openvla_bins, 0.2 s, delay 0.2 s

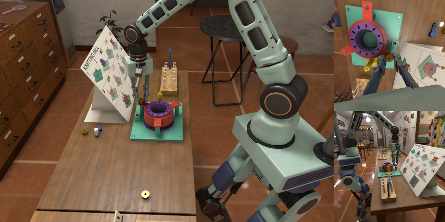R -106 -54 1037, -1 78 62, -94 21 -28, 24. Base. Camera 1573, 0 -78 -63

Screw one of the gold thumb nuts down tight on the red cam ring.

128 128 128 127 198 183 0 128 128 128
